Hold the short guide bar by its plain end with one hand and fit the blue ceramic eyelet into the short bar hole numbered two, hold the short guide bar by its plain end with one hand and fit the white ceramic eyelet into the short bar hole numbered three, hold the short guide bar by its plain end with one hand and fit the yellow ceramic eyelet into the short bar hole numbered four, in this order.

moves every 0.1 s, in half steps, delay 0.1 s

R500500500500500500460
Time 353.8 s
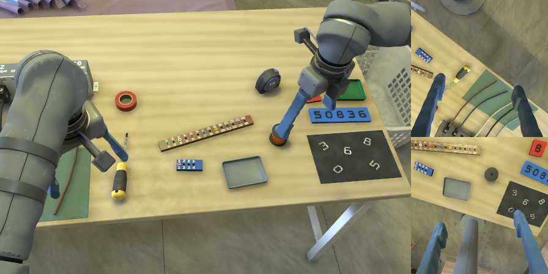C557 R562673377500600500582500557124e644614389 L451668339500600500418500443124e447619257

R500500500500508500460
R498500502500520500460
R499502504500544500500
R497504506500568500500
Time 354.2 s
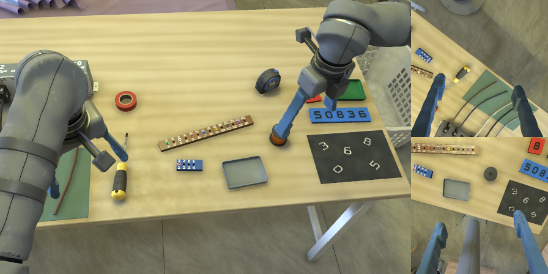C557 R561673377500600500585500552119e644614389 L451668339500600500418500443124e447619257

R495508509500590500460
R493512511500606500472
R492514515500614500500e490538503
R491518519500618500500
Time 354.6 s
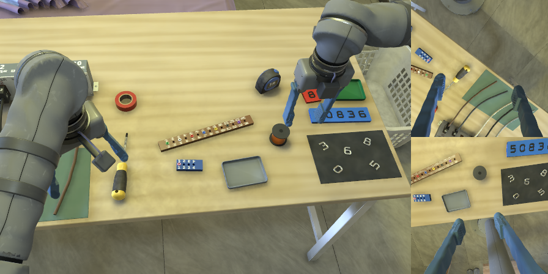C557 R561674379500600500600500507056e643617390 L451668339500600500418500443124e447619257

R487522524500620500500
R486526528500620500500
R482530533500620500500
R483532535500620500500
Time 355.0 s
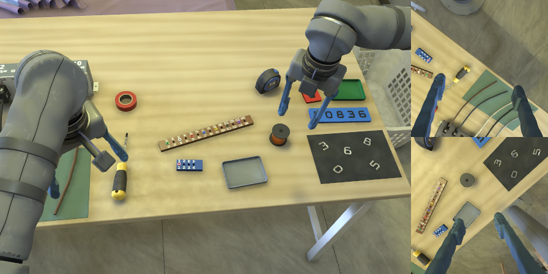C557 R559678383500600500584500445056e641623390 L451668339500600500418500443124e447619257

R481536537502620500500e482552499
R479538539502620500500e479554497
R478540542502622500500e477556495
R478542544502622500500e477554493
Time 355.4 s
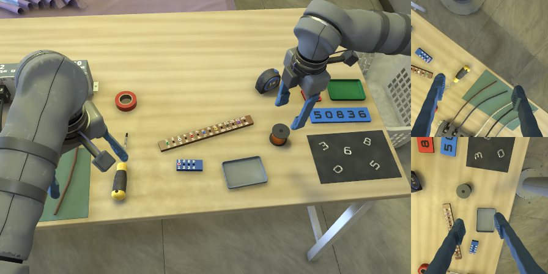C557 R556683389500600500533500406056e639630390 L451668339500600500418500443124e447619257

R478544544502620500500e477548493
R476546546502620500500e477538493
R476548548502620500500e477530493
R476550546500620500500e477526493
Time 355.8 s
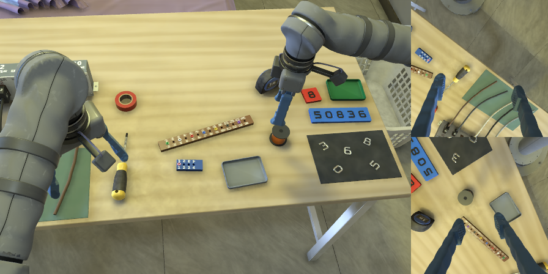C557 R552690396500600500468500405056e635638389 L451668339500600500418500443124e447619257

R476550548502620502500e477520495
R476552546502620502500e475520493
R476552546502620500500e475518493
R478552544502620500500e473518494
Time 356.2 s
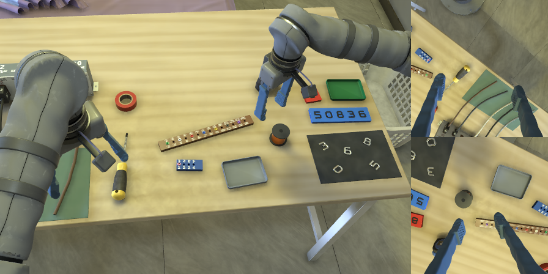C557 R548698403500600500417500444056e630642388 L451668339500600500418500443124e447619257

R478552542502620500500e471520492
R480552541502622500500e473520492
R481552539502622502500e472524490
R483552535502622502500e472522490
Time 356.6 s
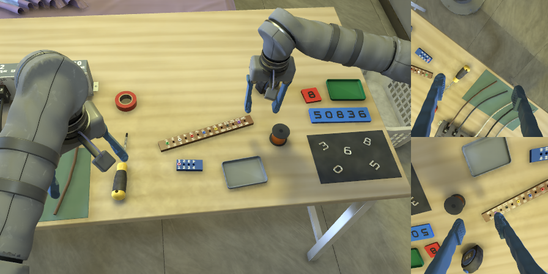C557 R545706410501600499400501506056e625644387 L451668339500600500418500443124e447619257

R482550533502620502500e472524490
R484550531502620500500e472520490
R488554526500614500500e472522488
R489556524500604500500e474524488
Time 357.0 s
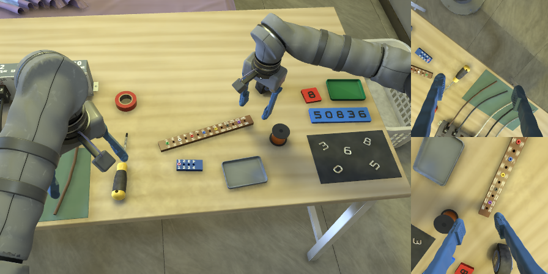C557 R542714415500600500425500566056e621648385 L451668339500600500418500443124e447619257

R491554519500582500500e478522489
R492550513502558500500e482518490
R495536509502534500500e489512493
R497522505e495506497
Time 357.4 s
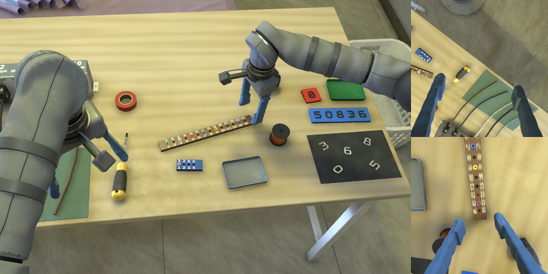C557 R541723418501600500460501591056e617651383 L451668339500600500418500443124e447619257

hold
hold
hold
R500500500500500500488
R500506500
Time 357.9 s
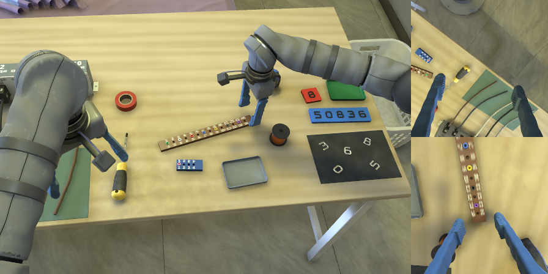C557 R541725418500600500464500593056e616652383 L451668339500600500418500443124e447619257

R500512500
R500524498500502502500
R500530498
R500534498
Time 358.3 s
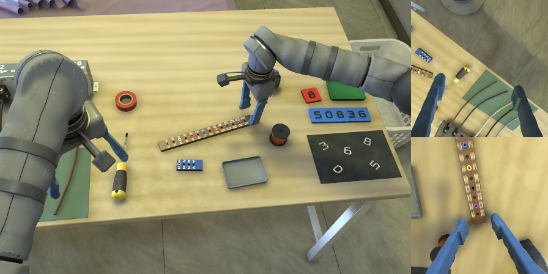C557 R541726418500600500464500593044e616653382 L451668339500600500418500443124e447619257

R500532498
R500526500
R500520500
hold
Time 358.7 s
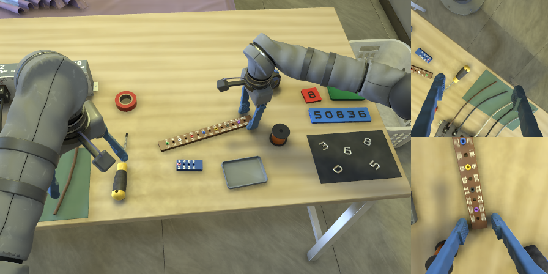C557 R541731418500600500465500594044e615655381 L451668339500600500418500443124e447619257

hold
hold
R500500500500500500472
hold
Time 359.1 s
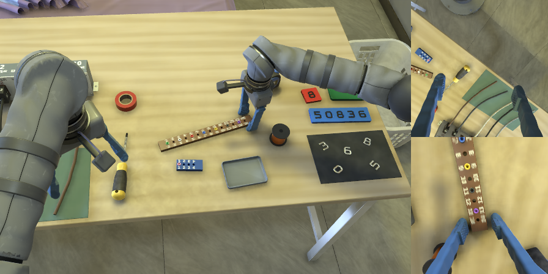C557 R541732418500600500465500594044e615656381 L451668339500600500418500443124e447619257

R500500500
hold
hold
hold
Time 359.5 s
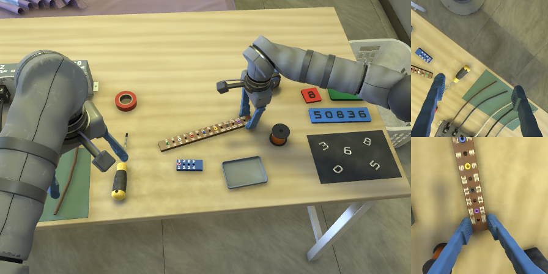C557 R541733418500600500465500594029e615656381 L451668339500600500418500443124e447619257

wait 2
L500500500502508502460
L500498502506520503460
L501496504511538509460
L503496506518554512500
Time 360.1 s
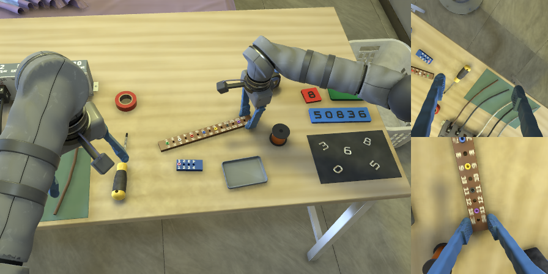C557 R541733418500600500465500594029e615656381 L452668339499600502415500448120e447620257

L505496507520568515460
L505498509523574519460
L508498513523578523460
L510500515522578525460
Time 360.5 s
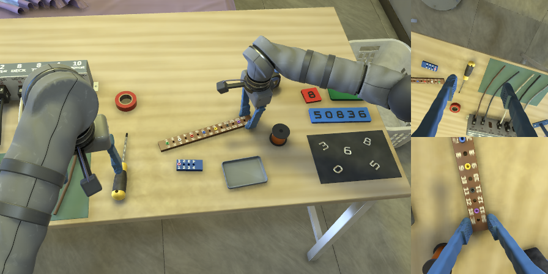C557 R541733418500600500465500594029e615656381 L452668341494599514402496481084e446624252

L513504518520578529500
L515508520521578531465
L517510522519578536500
L519512522517578538500
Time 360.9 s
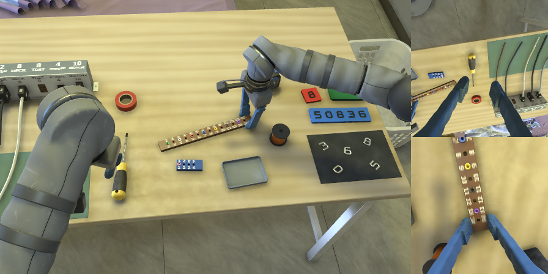C557 R541733418500600500465500594029e615656381 L454669344488595529404481522040e445631247

L519512524516576542500
L522514525516574544500
L524518527515572546500
L524520529513570549500
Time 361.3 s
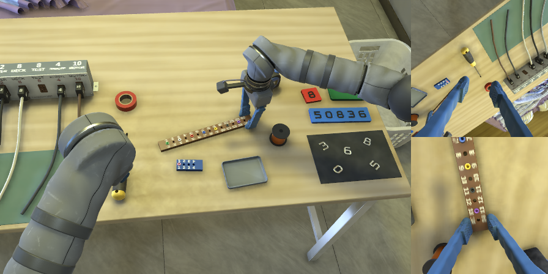C557 R541733418500600500465500594029e615656381 L457671347482588544427458554040e446637243

R500496500 L525520531511568553500
R498488500 L527522531512566555500
R496466499 L527522531510564557500
R490444499500498502500 L529522532510562559500
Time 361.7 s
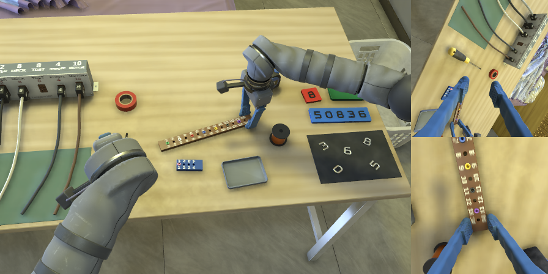C557 R541732418500600500465500594029e615656381 L461674352477579557466439571040e446643240

R478420499501496508500 L529524534509560563500
R466406501504492514500 L531524534509558565500
R453402498507486523500 L529526534507556568500
R443406500510480531500 L529526534506554568500
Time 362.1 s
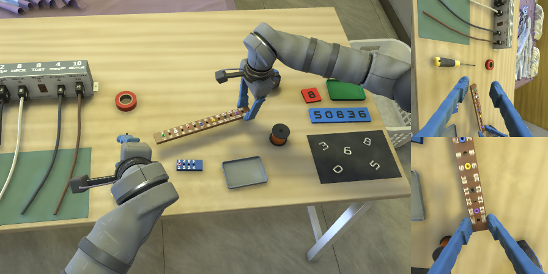C557 R537720418496600502462497593029e616651383 L466678357472568568512432572040e448649239

R437416499513476538500 L531526536504550570500
R431422500516474544500 L531526536504548572500
R427426498519472546500 L529526536505544576500
R423430499521472548500 L527524535505542576500
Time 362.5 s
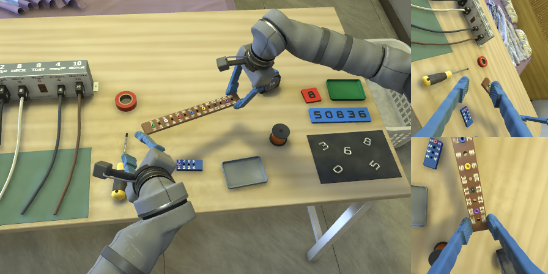C557 R527707418476597507453482586029e621649385 L470682363469555578555444562040e449654240

R417432500525472547500 L527524535503538578500
R415434500527474547500 L527524535503536578500
R413436498529474546500 L527524535501532581500
R413436498529476546500 L525522535502530583500
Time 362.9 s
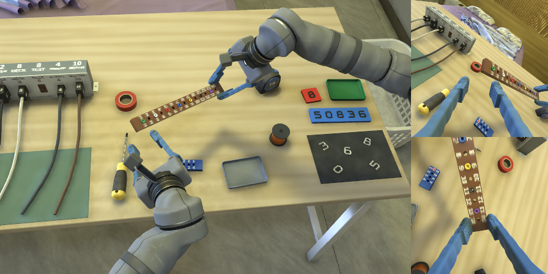C557 R514696418452586514448459575029e624653384 L474686368466540585585473546040e451659242

R413440498531476546500 L525520535502526583500
R415442498533478546500 L523520533500524585500
R417446498534480544500 L521518533500520585500
R419448497534482544500 L519516532500516585500
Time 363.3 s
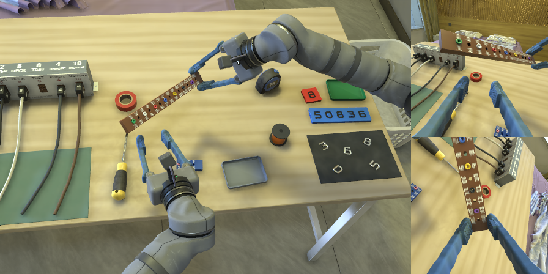C557 R501687417431570520452435559029e624658382 L478689374464524590593515533040e454664246

R423450497536482543500 L517514532500512585500
R427454498538484543500 L516512530500510587500
R435460497538486543500 L514510530498506587500
R441464498538488543500 L512508529498502587500
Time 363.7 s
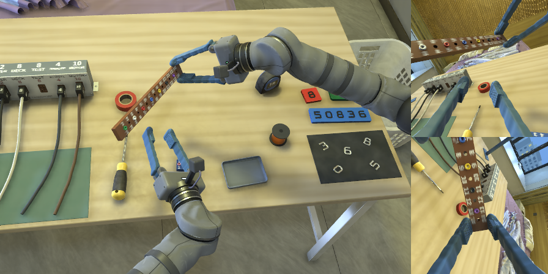C557 R488679417416548524463416540029e622666379 L480691379464507593579556527040e456667252

R449468499540490543500 L508506527498498587500
R458472500540492543500 L506504525500496585500
R465478499540494541500 L503500524500494583500e517504546
R474482500536496539500 L501498520499492579500e514502544
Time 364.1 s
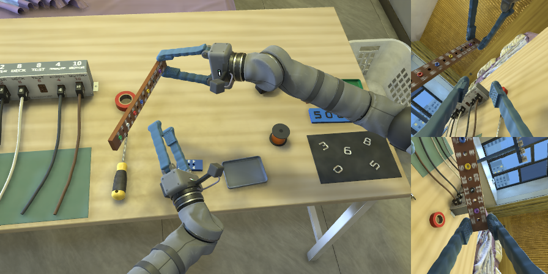C557 R480674417406523526482403518029e619674373 L482692383463490593544586527040e459669259

R484486500531498532500 L500496516499492565500e513500537
R490490499522500525500 L502498512499492549500e510502527
R496494499514500516500
L501500504500498514500
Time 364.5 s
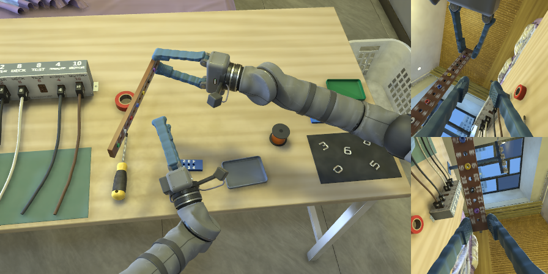C557 R477672417404502527498400502029e618677371 L482692386465478591512595528040e461669265

hold
hold
L500500500
hold
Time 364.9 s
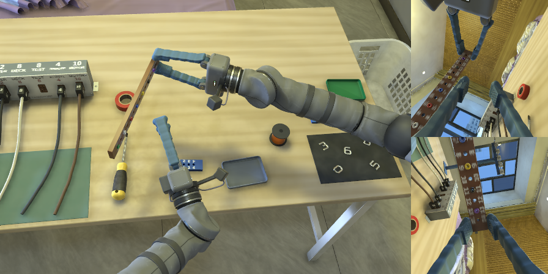C557 R477672417404499527500400499029e619677371 L482692386466476591507596528040e462670266

hold
R500500500498500500500
hold
hold
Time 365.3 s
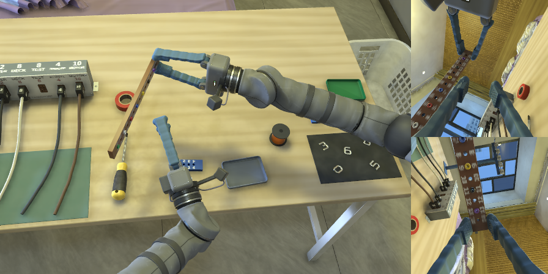C557 R477672417404499527500400499029e619677371 L482692386466476591508596528040e462669266

hold
hold
hold
hold
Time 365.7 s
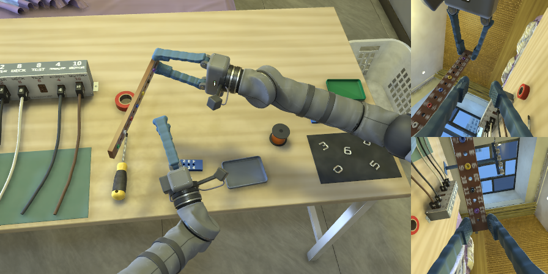C557 R477672417404500527500400500029e619677371 L482692386466476591508596528040e462669266

hold
R500498500500500502500
R500498500501500506500
R498498500501500510500
R498498500502500514500
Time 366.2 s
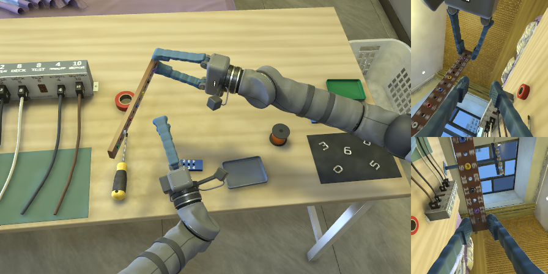C557 R477672417404499527501400499029e619677371 L482692386466476591508596528040e462669266

R500496500504500518500
R500496500505500522500
R502498502505500523500
R500496500505500523500
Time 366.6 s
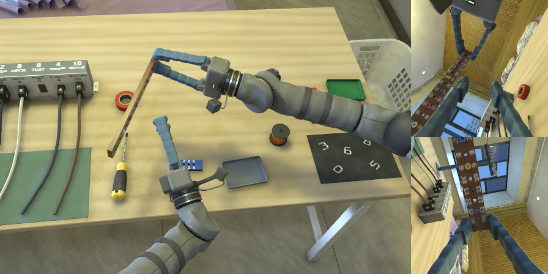C557 R477672417404490527510401497029e618676372 L482692386466476591508596528040e462669266

R502496500505500522500
R500498498505500520500
R500498498504500518500
hold
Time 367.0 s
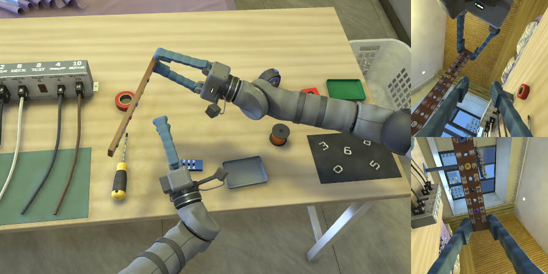C557 R477671417406478526521403494029e616675372 L482692386466476591508596528040e462669266

R502498500501500508500
hold
hold
R500500500
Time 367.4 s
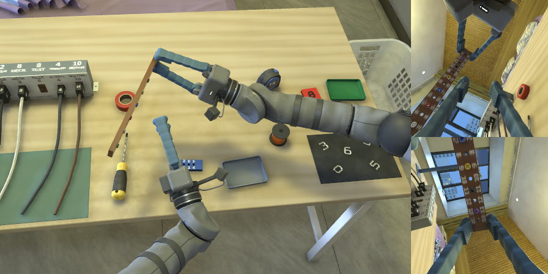C557 R477671417407472525527404492029e615675371 L482692386466476591508596528040e462669266

hold
hold
hold
hold
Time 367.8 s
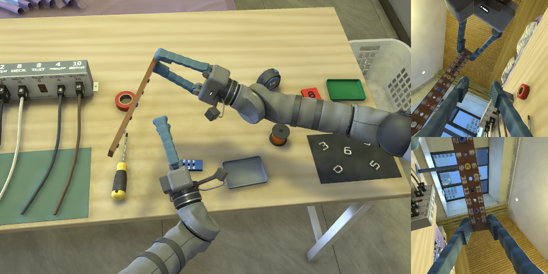C557 R477671417407472525527404492029e615675371 L482692386466476591508596528040e462669266

hold
hold
hold
hold
